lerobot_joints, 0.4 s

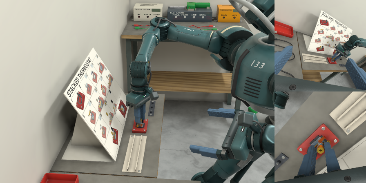R joints 103 37 -110 101 -82 77 -66, 462 -157 47, 0 0 -100, 80 61 0, 19. L joints 22 36 33 122 -83 91 2, 414 292 269, 60 -77 -23, -67 -64 37, 110. Torso joints 295. Base. Camera 757 943 754, -22 -86 -46, -96 26 -2
{"right_j1.pos": 103.0, "right_j2.pos": 37.5, "right_j3.pos": -109.8, "right_j4.pos": 101.0, "right_j5.pos": -82.0, "right_j6.pos": 76.5, "right_j7.pos": -66.4, "right_grip.pos": 17, "left_j1.pos": 21.6, "left_j2.pos": 36.0, "left_j3.pos": 32.5, "left_j4.pos": 122.1, "left_j5.pos": -82.8, "left_j6.pos": 90.5, "left_j7.pos": 1.8, "left_grip.pos": 100, "t1.pos": 295.4, "forward.pos": 0.0, "left.pos": 0.0, "turn_left.pos": 0.0}

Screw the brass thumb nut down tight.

{"right_j1.pos": 102.3, "right_j2.pos": 37.8, "right_j3.pos": -108.8, "right_j4.pos": 101.1, "right_j5.pos": -82.4, "right_j6.pos": 77.2, "right_j7.pos": -105.9, "right_grip.pos": 17, "left_j1.pos": 21.8, "left_j2.pos": 36.1, "left_j3.pos": 32.5, "left_j4.pos": 122.1, "left_j5.pos": -82.8, "left_j6.pos": 90.5, "left_j7.pos": 1.9, "left_grip.pos": 100, "t1.pos": 294.5, "forward.pos": 0.0, "left.pos": 0.0, "turn_left.pos": 0.0}
